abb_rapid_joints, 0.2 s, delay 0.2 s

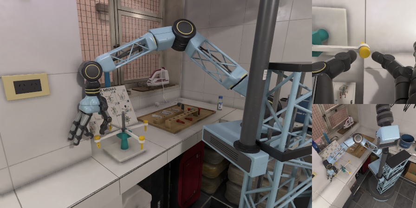R joints -41 48 51 84 -40 67 -15, 301 715 155, 1 -1 -100, -40 92 -1, 29, tips 0 -26 175, 30 103 173, 0 26 178, -30 103 173. Torso joints 501. Base. Camera -502 727 503, 90 -34 -27, -35 -94 1
MoveAbsJ [-40.7,48.5,51.0,84.2,-39.7,66.7,-15.1], vmax, fine, tool0;
g_MoveTo 29.0;
Set_thumb [0.0,-26.5,175.1];
Set_index [30.3,102.7,173.1];
Set_middle [0.0,25.9,177.6];
Set_ring [-30.3,103.0,173.0];
Set_torso [501.4];
Set_base [0.0,0.0,0.0];

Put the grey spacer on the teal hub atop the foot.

MoveAbsJ [-39.2,43.7,54.4,79.7,-36.0,74.8,-18.1], vmax, fine, tool0;
g_MoveTo 36.5;
Set_thumb [0.0,-30.4,176.1];
Set_index [30.3,123.3,157.7];
Set_middle [0.0,28.9,178.6];
Set_ring [-30.3,123.4,157.8];
